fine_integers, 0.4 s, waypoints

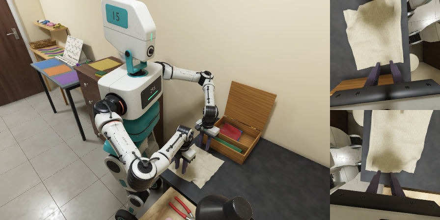R 351 -96 56, -2 0 -100, 96 -29 -2, 33. L 419 116 56, -1 1 -100, -96 29 1, 35. Base. Camera 546 -701 883, -35 74 -58, 90 43 0
35051,-9636,5642,-25199,-18609,223,3273,41904,11588,5646,18648,-25242,-156,3497,0,0,0

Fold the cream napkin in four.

36269,-10004,4989,-25209,-18631,190,3273,43039,11180,5074,18678,-25277,-80,3497,0,0,4
